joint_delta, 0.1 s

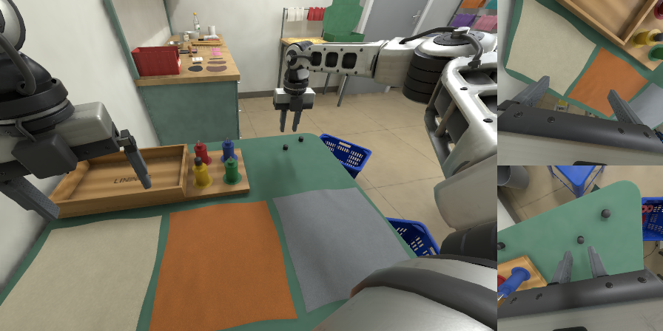R joints 105 51 -115 64 -76 83 35, 531 -410 89, 0 0 -100, -41 -91 0, 30. L joints 150 13 -136 109 -34 61 -125, 370 70 195, 0 0 -100, 0 -100 0, 110. Torso joints 329. Base. Head -28 42. Camera 114 -39 409, 66 -35 -67, -47 -88 0

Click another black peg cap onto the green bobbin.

R472502498504493468502500 B500500500 E501501
